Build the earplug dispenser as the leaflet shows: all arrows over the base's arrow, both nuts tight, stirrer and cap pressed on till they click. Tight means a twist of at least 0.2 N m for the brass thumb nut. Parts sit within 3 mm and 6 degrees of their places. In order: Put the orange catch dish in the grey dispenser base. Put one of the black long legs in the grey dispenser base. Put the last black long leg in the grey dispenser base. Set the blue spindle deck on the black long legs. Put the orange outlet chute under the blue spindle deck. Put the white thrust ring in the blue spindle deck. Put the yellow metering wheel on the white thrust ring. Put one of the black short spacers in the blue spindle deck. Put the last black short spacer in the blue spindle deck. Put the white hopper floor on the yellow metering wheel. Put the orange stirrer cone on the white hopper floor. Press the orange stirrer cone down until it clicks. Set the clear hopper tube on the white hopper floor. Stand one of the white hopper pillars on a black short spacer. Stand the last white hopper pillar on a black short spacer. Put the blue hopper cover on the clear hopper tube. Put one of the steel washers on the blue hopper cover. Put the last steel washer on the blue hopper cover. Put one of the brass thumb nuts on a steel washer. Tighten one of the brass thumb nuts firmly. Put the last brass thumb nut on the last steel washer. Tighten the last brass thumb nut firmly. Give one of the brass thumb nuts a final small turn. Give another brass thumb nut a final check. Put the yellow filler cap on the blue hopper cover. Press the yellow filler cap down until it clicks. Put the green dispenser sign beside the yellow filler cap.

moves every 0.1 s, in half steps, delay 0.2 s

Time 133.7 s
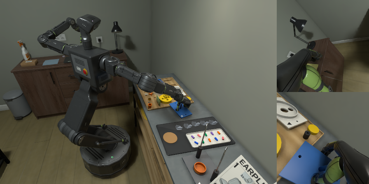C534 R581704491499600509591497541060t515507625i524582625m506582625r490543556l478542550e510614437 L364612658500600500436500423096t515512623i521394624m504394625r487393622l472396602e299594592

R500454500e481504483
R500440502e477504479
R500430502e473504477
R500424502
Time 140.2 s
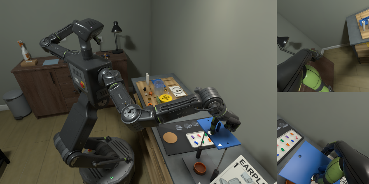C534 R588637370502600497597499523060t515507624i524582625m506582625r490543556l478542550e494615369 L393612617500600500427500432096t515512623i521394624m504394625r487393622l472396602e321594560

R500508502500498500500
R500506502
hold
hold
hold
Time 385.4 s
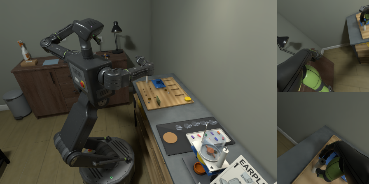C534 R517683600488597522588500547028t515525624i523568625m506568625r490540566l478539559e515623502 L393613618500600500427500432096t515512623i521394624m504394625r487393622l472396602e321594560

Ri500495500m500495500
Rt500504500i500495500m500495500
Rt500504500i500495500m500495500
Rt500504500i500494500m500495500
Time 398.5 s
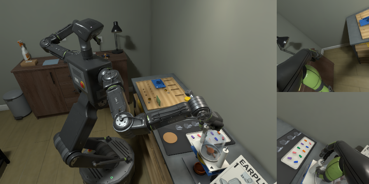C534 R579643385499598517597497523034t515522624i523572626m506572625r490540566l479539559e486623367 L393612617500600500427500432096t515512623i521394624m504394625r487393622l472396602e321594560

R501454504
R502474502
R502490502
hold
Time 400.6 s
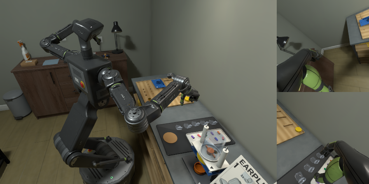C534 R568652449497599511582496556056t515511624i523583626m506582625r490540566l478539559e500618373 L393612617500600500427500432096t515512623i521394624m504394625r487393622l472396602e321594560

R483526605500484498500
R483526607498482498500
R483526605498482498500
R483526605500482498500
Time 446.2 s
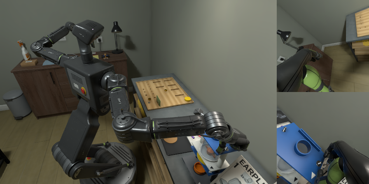C534 R588642351513599494593490536022t517519606i517568608m507544574r490541565l478539559e488609352 L386612597500600500433500426096t515512623i521394624m504394625r487393622l472396602e319593533

hold
hold
R492486503t499498500
R485472507t500499500i500501500
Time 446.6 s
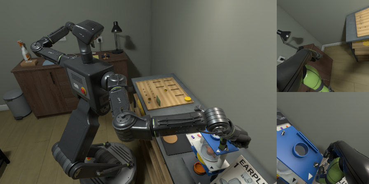C534 R588640351513599494593490536015t517526606i517568608m507544574r490540566l478539559e488609352 L386612597500600500433500426096t515512623i521394624m504394625r487393622l472396602e319593533

R473460517498498500500
R464456527498496500500t500501500
R454462547500490500500
R450476567500482502500
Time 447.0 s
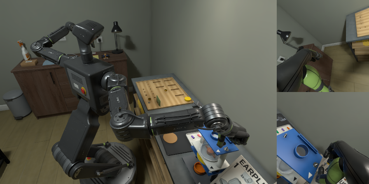C534 R584634353513599493592490537017t517525606i517569608m507544574r490540566l478539559e483606351 L386612597500600500433500426096t515512623i521394624m504394625r487393622l472396602e319593533

R452500583500476502500
R457524593498472504500
R463538596498470504500
R465542596500470504500
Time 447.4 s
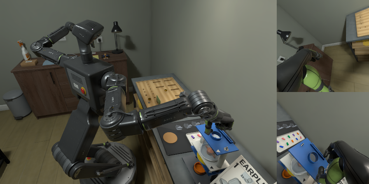C534 R574631368513599495586491550016t517525606i517569608m507544574r490540566l478539559e476607350 L386612597500600500433500426096t515512623i521394624m504394625r487393622l472396602e319593533

R465544594500470502500
R465544594500470502500
R465542594500470504500
R467542594498470504500
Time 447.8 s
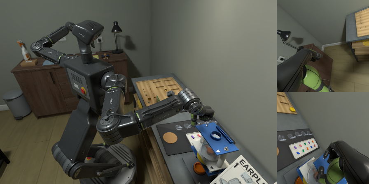C534 R565641388512599496573493568016t517525606i517569608m507544574r490540566l478539559e474611350 L386612597500600500433500426096t515512623i521394624m504394625r487393622l472396602e319593533

R467544594498470504500
R467542594500470502500
R465542594500468502500
R465542594498470502500
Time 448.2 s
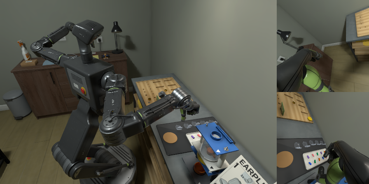C534 R558650408510599498557496582016t517525606i517569608m507544574r490540566l478539559e478612350 L386612597500600500433500426096t515512623i521394624m504394625r487393622l472396602e319593533

R466544592498470504500e547502508
R467544594500470504500e557506513
R467542594500470502500e564502516
R466542592498470502500e573498523
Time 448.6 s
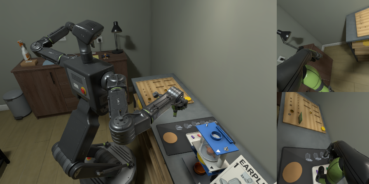C534 R549661431508600499534498594016t517525606i517569608m507544574r490540566l478539559e489612352 L386612597500600500433500426096t515512623i521394624m504394625r487393622l472396602e318593533

R466542592498470502500e585496530
R468542591500470502500e590496540
R467542594500470504500e595498551
R467542594500470504500e596502561
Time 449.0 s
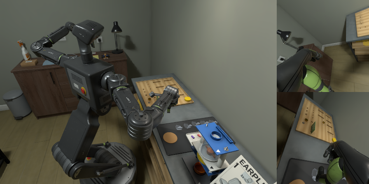C534 R541670450507600500511499599016t517525606i517569608m507544574r490540566l478539559e507612359 L386612597500600500433500426096t515512623i521394624m504394625r487393622l472396602e319593533

R468542591500470502500
R466542592498470502500
R467542594498472502500
R467542594500472502500e580510601
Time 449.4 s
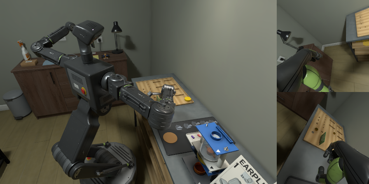C534 R535679468504600500491500600016t517525606i517569608m507544574r490540566l478539559e528613374 L386612597500600500433500426096t515512623i521394624m504394625r487393622l472396602e319594533

R469542593500470502500e568512606
R468540591500470502500e557516613
R466542592500470502500e547518616
R468540591500470502500
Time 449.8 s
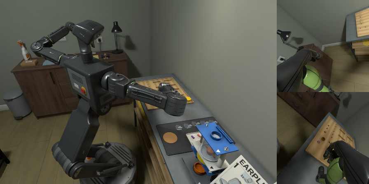C534 R528688488502600500470501595016t517525606i517569608m507544574r490540566l478539559e543616397 L386612597500600500433500426096t515512623i521394624m504394625r487393622l472396602e318593533

R472540583500472502500
R473536573500476502500
R477534558500482502500
R484530544500486500500
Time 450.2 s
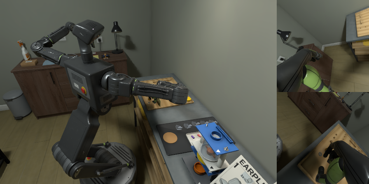C534 R521697507501600499450501587016t517525606i517569608m507544574r490540566l478539559e549621421 L386613597500600500433500426096t515512623i521394624m504394625r487393622l472396602e318593533

R492526527502490500500
R497522514
R500512504500498500500
hold
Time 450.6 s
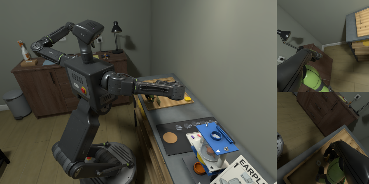C534 R518704515500600499442501581016t517525606i517569608m507544574r490540566l478539559e549626430 L386613597500600500433500426096t515512623i521394624m504394625r487393622l472396602e318593533

hold
hold
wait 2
R501500494
hold
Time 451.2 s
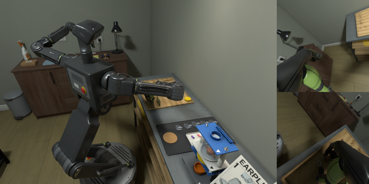C534 R518705516500600499441501581016t517525606i517569608m507544574r490540566l478539559e549626431 L386613597500600500433500426096t515512623i521394624m504394625r487393622l472396602e318593533

hold
hold
R500510498502500502500
R500522498
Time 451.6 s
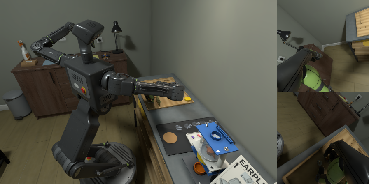C534 R518705515500600499441501581016t517525606i517569608m507544574r490540566l478539559e549626430 L386613597500600500433500426096t515512623i521394624m504394625r487393622l472396602e318593533

R500524498502500502500
R502518498
R502510500
R500502500
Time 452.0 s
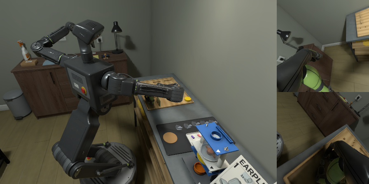C534 R518710515499600500441499581016t517525606i517569607m507544574r490540566l478539559e548629430 L386613597500600500433500426096t515512623i521394624m504394625r487393622l472396602e318593533

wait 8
Ri499500501
hold
hold
Rt501505500i501495500
hold
hold
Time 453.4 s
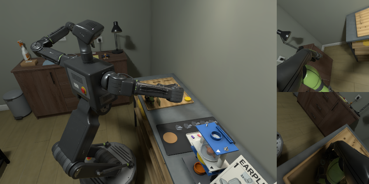C534 R518710515499600501441499581013t517527606i517566607m507544574r490540566l478539559e548629431 L386613597500600500433500426096t515512623i521394624m504394625r487393622l472396602e318593533

Ri500495500
R500500498
Rt499497500i500496500
Ri500496500
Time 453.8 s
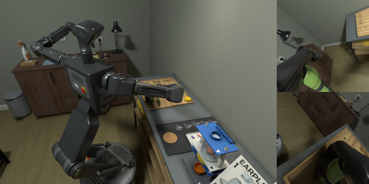C534 R518710515499600500441499581007t518530606i518561607m507544574r490540566l478539559e548629431 L386613597500600500433500426096t515512623i521394624m504394625r487393622l472396602e318593533

Ri501496500
R502502498i500496501
Ri500496501
Ri500496501
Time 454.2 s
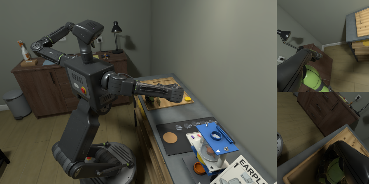C534 R518710516499600500441499581008t517527606i519557607m507544574r490540566l478539559e548629431 L386613597500600500433500426096t515512623i521394624m504394625r487393622l472396602e318593533

R502502496i500495500
Rt500501500i500499499
Rt501504499i501498498m500500498r500500498l501500498
R502502496t501505499i501497498m500500497r500500497
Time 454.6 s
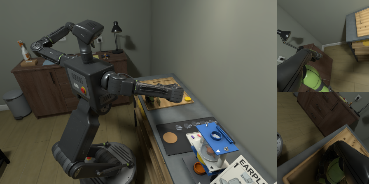C534 R518710516499600501441499581008t517526607i519555608m507544574r490540566l478539559e548629431 L386613597500600500433500426096t515512623i521394624m504394625r487393622l472396602e318593533

Rl501500497
Rt500503498m500500497r500500497
Rm500500497r500500497l500500498
Rt499502498m500500497l500500498
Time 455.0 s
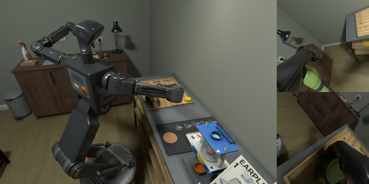C534 R518709515499600501441499581006t518529607i519556608m507544570r490540562l479540556e548629430 L386613597500600500433500426096t515512623i521394624m504394625r487393622l472396602e318593533

R500494498m500500497r500500497l500501498
R500484498
R500470498m500500497r500501498l500501498
R502456496500502500500
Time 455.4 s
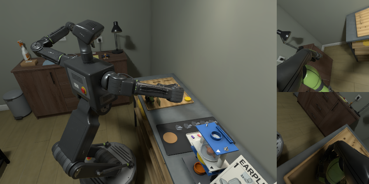C534 R518708515499600500441499581006t518529607i519556609m507544567r490540559l478540554e548629430 L386613597500600500433500426096t515512623i521394624m504394625r487393622l472396602e318593533

R508444481500504500500
R518440460502508500500m500501499r500501499
R528444437502512500500
R537448420500516502500
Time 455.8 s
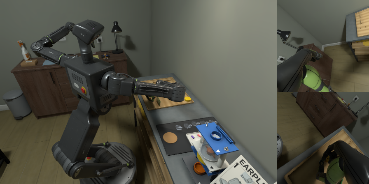C534 R520696510499600501445499584007t518529607i519557609m507544564r490541558l478541553e549623423 L386613597500600500433500426096t515512623i521394624m504394625r487393622l472396602e318593533

R542452412500518502500
R542456410500518500500
R541456408500518500500
R542458410500518502500
